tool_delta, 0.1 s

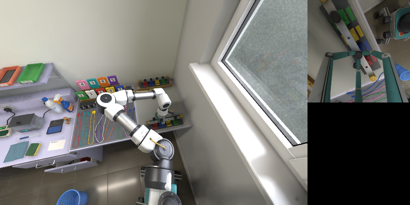R 70 932 437, 0 100 0, -74 0 -67, 22, tips 0 -18 200, 14 9 199, -15 7 200. Base. Head -84 56. Camera 998, 0 83 55, 100 0 0

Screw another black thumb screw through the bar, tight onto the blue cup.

R499501500500500491501t500499500i501501500m499500500 B500500500 E500500
